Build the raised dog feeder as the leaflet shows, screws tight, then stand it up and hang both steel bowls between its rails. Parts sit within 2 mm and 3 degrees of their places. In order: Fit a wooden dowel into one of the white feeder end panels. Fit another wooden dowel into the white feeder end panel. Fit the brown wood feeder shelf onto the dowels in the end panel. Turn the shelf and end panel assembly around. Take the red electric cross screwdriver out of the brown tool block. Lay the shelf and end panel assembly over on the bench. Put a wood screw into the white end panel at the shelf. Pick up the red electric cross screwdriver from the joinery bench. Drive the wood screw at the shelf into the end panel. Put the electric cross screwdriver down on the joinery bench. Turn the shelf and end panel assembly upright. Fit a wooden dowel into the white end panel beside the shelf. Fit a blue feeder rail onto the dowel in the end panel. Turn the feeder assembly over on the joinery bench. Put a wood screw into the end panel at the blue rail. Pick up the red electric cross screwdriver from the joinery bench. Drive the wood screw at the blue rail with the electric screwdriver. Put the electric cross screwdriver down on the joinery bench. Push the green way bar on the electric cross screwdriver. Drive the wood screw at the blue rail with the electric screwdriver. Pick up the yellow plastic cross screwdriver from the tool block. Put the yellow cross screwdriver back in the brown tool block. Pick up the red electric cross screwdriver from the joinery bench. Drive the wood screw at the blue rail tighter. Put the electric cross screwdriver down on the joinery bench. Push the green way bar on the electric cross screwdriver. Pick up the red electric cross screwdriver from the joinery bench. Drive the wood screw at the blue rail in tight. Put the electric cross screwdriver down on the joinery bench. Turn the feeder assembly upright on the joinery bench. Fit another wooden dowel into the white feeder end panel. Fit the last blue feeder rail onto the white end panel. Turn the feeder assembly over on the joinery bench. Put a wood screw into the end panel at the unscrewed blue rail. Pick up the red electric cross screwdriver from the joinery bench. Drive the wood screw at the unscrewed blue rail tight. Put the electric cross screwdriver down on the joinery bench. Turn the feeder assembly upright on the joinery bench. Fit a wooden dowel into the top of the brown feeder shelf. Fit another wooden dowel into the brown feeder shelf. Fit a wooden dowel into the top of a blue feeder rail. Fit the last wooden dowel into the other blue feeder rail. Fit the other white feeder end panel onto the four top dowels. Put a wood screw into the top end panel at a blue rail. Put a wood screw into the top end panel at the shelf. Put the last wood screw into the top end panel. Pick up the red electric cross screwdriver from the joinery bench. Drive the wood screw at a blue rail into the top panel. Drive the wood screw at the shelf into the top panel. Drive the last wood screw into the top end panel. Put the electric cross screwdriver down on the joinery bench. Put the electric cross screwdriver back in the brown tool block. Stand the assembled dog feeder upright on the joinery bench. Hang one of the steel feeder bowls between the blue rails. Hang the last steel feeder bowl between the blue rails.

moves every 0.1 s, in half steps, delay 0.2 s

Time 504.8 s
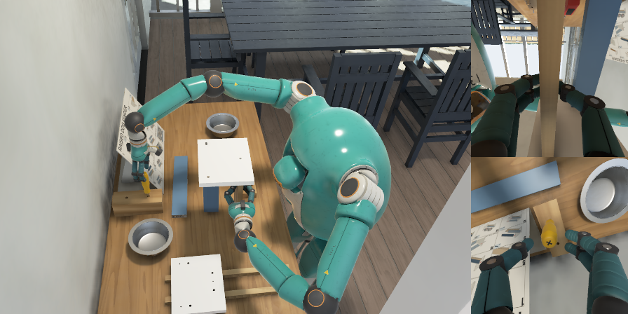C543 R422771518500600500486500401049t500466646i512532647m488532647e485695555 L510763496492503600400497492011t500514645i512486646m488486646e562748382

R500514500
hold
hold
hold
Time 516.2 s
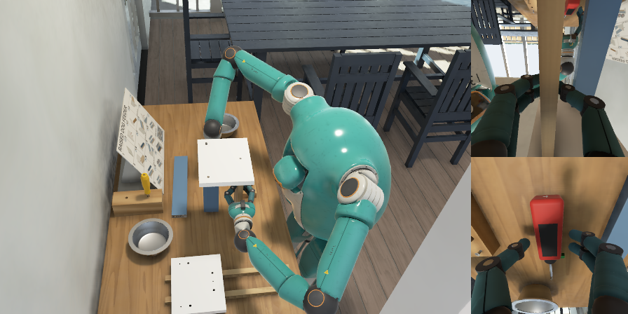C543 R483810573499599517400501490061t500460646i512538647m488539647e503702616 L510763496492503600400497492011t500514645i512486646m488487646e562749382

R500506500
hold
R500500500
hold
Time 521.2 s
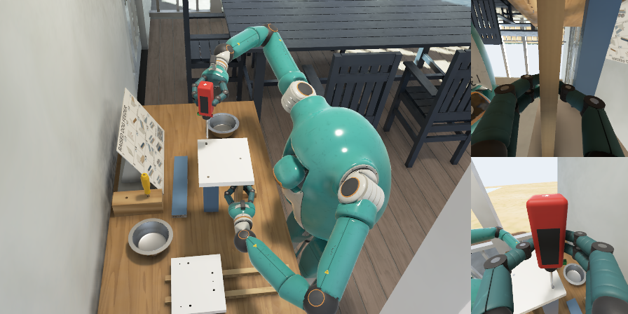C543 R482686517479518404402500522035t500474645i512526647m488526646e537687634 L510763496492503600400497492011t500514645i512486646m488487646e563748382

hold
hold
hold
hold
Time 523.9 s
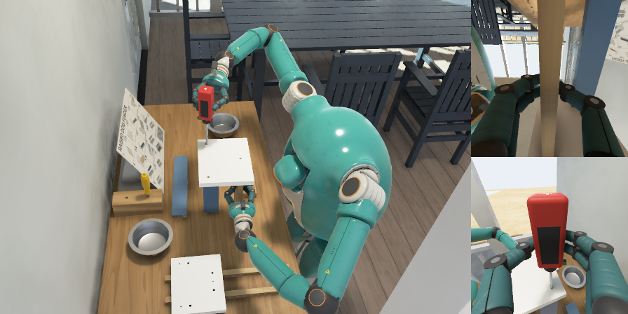C543 R482690517477514404403498523035t500474645i512526647m488525646e538687635 L510763496492503600400497492011t500514645i512486646m488487646e563748382

hold
hold
hold
hold
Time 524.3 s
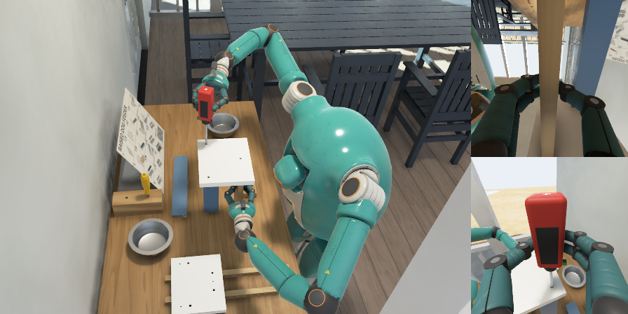C543 R481691517477515404403499523035t500473645i512525646m488524646e538687635 L511763496492502600400497492011t500514645i512486646m488487646e562749382

hold
hold
R502516496
R502508496
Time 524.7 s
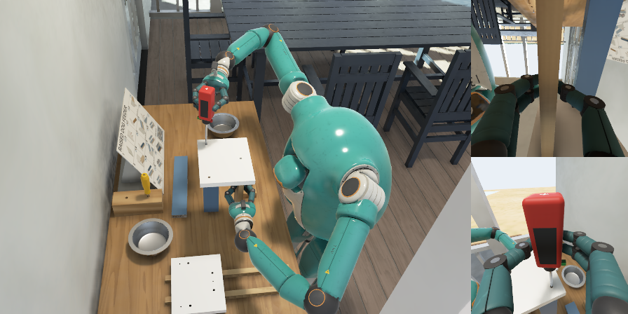C543 R482691518477514404403498523035t500472646i512524645m488524645e538687635 L511763496492503600400497492011t500514645i512486646m488487646e563749382

R501498494
R502486496 Lt500465478
R503476498
R502472499
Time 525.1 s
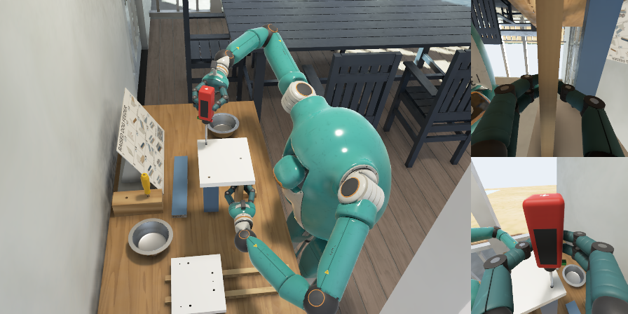C543 R481690517478516404402499522035t500472646i512524646m488524645e537687635 L511763496492503600400497492011t500514645i512486646m488486646e562749382

R500482500
hold
hold
hold
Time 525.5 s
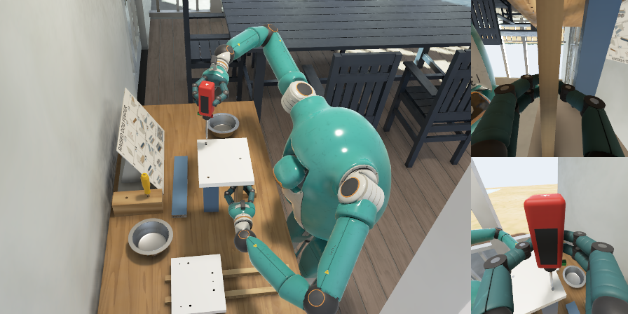C543 R482685517479517404402499522035t500472645i512524646m488524646e537687634 L510763496492503600400497492011t500514645i512486646m488487646e563748382

hold
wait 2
R499502498
hold
R500502500
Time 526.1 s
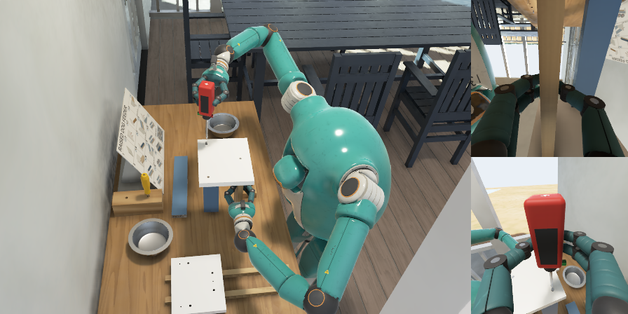C543 R482685517479517404402499521035t500472645i512524646m488524646e537687634 L510763496492503600400497492011t500514645i512486646m488487646e563748382

R500502500
hold
R498500501
R497492510503498498500
R493486520508498497500
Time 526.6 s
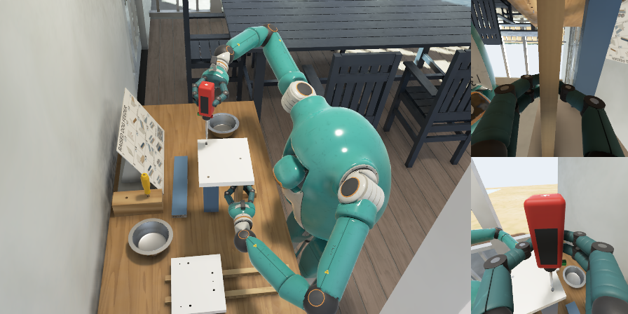C543 R482686517479517404402499521035t500472645i512524646m488524646e537687634 L510763496492503600400497493011t500514645i512486646m488486646e563748382

R488498538517496493500
R486522552527492490500
R489560553537490490500
R496594545541490492500
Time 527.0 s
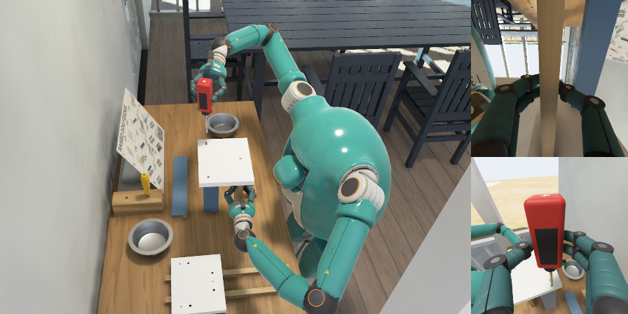C543 R480686523482526405402501519035t500472645i512524646m488524646e537686634 L510763496492503600400497493011t500514645i512486646m488487646e563748382

R502612540543492491500
R504614539544492492500
R504614539542490494500
R502614540541492492500
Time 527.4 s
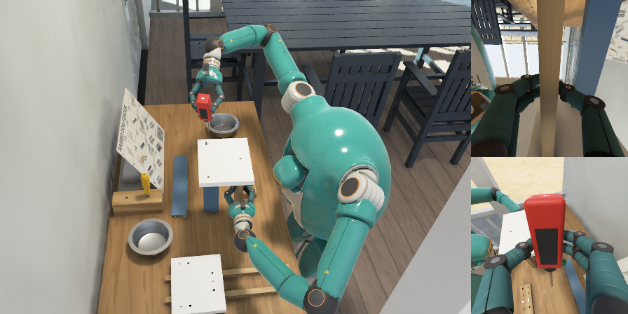C543 R479707533491555417401502513035t500472645i512525646m488524646e537687634 L510763496492503600400497493011t500514645i512486646m488487646e563748382

R502614543542494489500
R502612546542496489500
R502610546539496489500
R503610548539496489500e467504482
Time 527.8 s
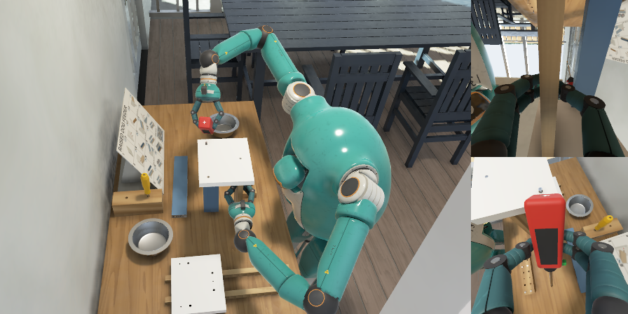C543 R480732543500578437400506508035t500472645i512525646m488524646e533688633 L510763496492503600400497493011t500514645i512486646m488486646e563748382

R501612549541496488500
R500608547540496490500
R503612545540494493500
R505612544539490499500
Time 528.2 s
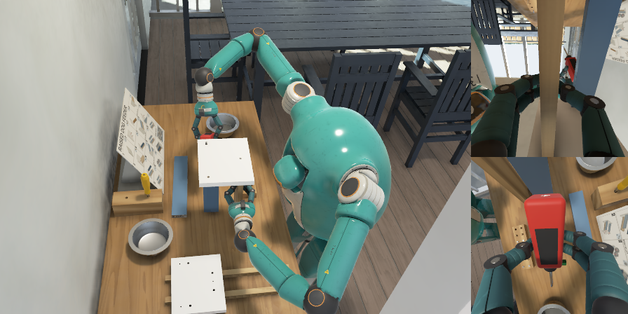C543 R480757554508592463401512508035t500472645i512525646m488524646e526689630 L510763496492503600400497492011t500514645i512486646m488487646e563748382

R508612544538486504500
R509610543536482508500e459526478
R508610541535482511500e455530473
R508608538534482510500e451536467
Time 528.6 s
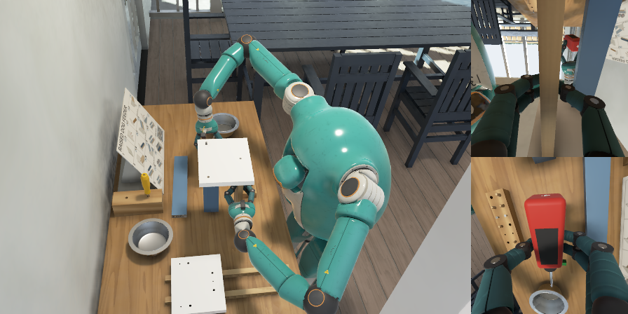C543 R481782564510599491401510502035t500472645i512525646m488525646e517695626 L510763496492503600400497493011t500514645i512486646m488486646e563748382

R506594532528486507500e459538471
R505582521519490506500e465538473
R503564510511494505500e475532479
R502542503
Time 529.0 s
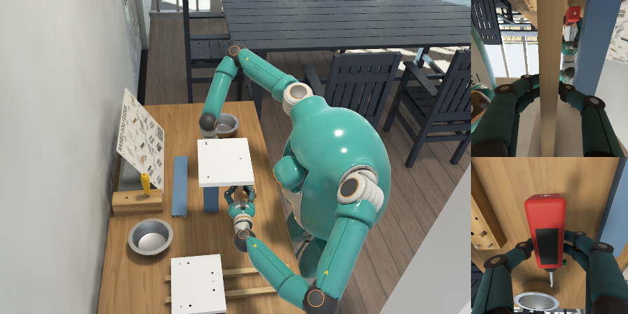C543 R482805572504599514400505492035t500473645i512525646m488525646e507702620 L510763496492503600400497493011t500514645i512486646m488487646e562748382

R501524502
R500510500
R500502500
hold
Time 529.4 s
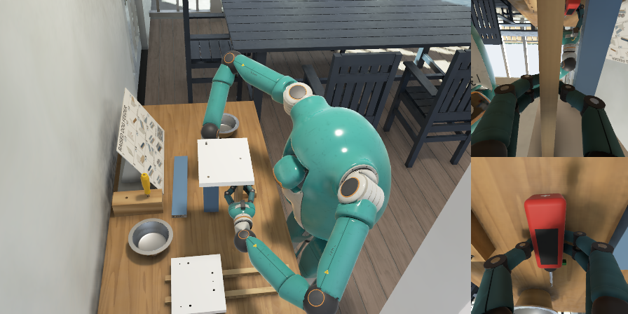C543 R483813573502598517400504491035t500472645i512525646m488525646e503708616 L510763496492503600400497492011t500514645i512486646m488487646e562748382

hold
R500504500t500521493i500483495m500484495
Rt500501500i500499500m500499500
Rt500499500i500501500m500501500
Rt500498500i500503500m500503500
Rt500498500i500504500m500504500
Rt500493500i500509500m500509500
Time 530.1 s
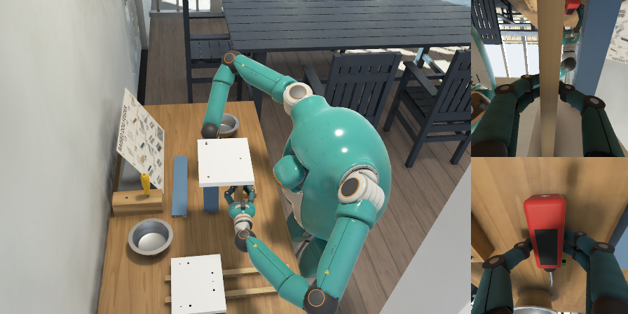C543 R483814573502598517400503491039t500470646i512526646m488526646e503708616 L510763496492503600400497492011t500514645i512486646m488487646e562748382

Rt500484499i500516500m500516500
Rt500483499i500518500m500518500
Rt500488500
hold
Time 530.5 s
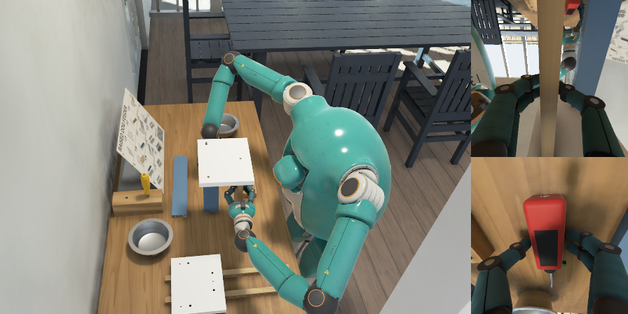C543 R483814573502598517400504491067t500456645i512541647m488541646e503708616 L510763496492503600400497492011t500514645i512486646m488487646e562748382

Rm500503500
hold
hold
hold
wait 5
